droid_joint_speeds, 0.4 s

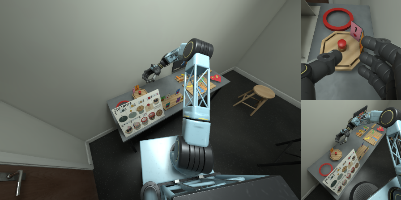R joints 18 59 21 75 32 76 -40, 793 119 209, -28 76 -59, 94 35 1, 30, tips 0 -28 176, 30 26 178, 0 25 178, -30 26 178. Torso joints 555. Camera 13 193 917, 59 -8 -81, -14 -99 0

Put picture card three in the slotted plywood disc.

[0.28, -0.05, -0.05, 0.18, -0.10, 0.08, -0.23, 0.81, 0.000, 0.000, 0.000, 0.000, 0.000, 0.000, 0.000, 0.000, 0.000, 0.000, 0.000, 0.000, 0.000]
